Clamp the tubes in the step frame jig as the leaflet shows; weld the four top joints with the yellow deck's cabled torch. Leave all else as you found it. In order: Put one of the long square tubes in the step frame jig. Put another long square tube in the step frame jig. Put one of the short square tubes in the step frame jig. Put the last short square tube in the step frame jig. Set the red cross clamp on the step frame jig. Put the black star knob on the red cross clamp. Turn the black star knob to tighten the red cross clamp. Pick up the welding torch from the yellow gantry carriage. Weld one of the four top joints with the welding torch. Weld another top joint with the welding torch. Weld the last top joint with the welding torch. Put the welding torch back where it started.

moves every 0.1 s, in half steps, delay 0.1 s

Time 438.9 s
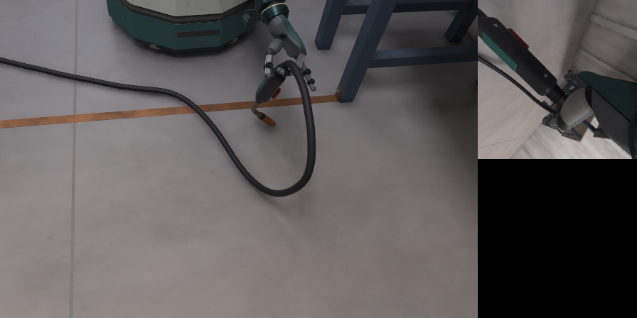C554 R541687447476535410594531487055t515516624i525636605m505535606e502589549

R503504515
R504506517
R505508518503498501500
R502508518
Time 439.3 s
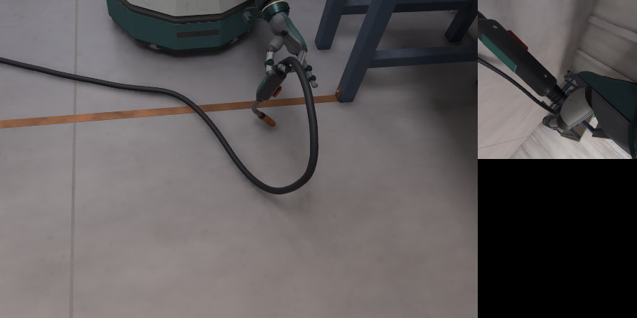C554 R542686450477536410595530488054t515516624i525636605m505534606e503588550

R502510518
R503508515
R503510515502500499500
R502510513
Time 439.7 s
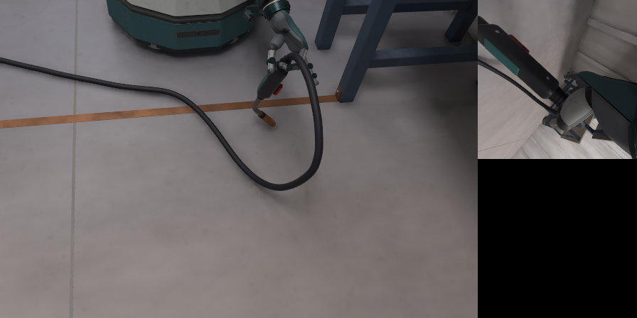C554 R543687452478537410595530489054t515516624i525636605m505535606e503588551

R502510513
R502512513500498500500
R501514512
R500516510
